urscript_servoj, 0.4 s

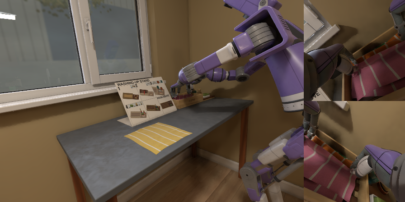R joints 75 21 -48 75 16 -61 42, 688 -117 86, 19 0 -98, 98 0 19, 0, tips 14 34 124, 21 46 124, 5 45 125, -13 47 122. L joints 91 20 -78 70 25 -56 63, 691 60 86, 19 0 -98, -98 1 -19, 0, tips 17 -40 123, 21 -54 125, 2 -47 125, -12 -47 122. Torso joints 419. Base. Camera -180 970 329, 78 -59 -21, -61 -79 -8
servoj([1.3103, 0.3596, -0.8346, 1.3051, 0.2762, -1.0573, 0.7298]) # right
rq_move(255) # right
set_thumb([0.014, 0.034, 0.124]) # right
set_index([0.021, 0.046, 0.124]) # right
set_middle([0.005, 0.045, 0.125]) # right
set_ring([-0.013, 0.047, 0.122]) # right
servoj([1.5963, 0.3511, -1.3543, 1.2264, 0.4375, -0.9815, 1.0915]) # left
rq_move(255) # left
set_thumb([0.017, -0.040, 0.123]) # left
set_index([0.021, -0.054, 0.125]) # left
set_middle([0.002, -0.047, 0.125]) # left
set_ring([-0.012, -0.047, 0.122]) # left
set_torso([0.419])
set_base([0.000, 0.000, 0.0000])

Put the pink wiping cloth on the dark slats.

servoj([1.3133, 0.3513, -0.8633, 1.2323, 0.2493, -0.9641, 0.7541]) # right
set_thumb([0.018, 0.062, 0.112]) # right
set_index([0.019, 0.031, 0.117]) # right
set_middle([0.005, 0.038, 0.120]) # right
servoj([1.5751, 0.3143, -1.3587, 1.1469, 0.3811, -0.9157, 1.1118]) # left
set_thumb([0.018, -0.064, 0.112]) # left
set_index([0.020, -0.040, 0.118]) # left
set_middle([0.005, -0.039, 0.121]) # left
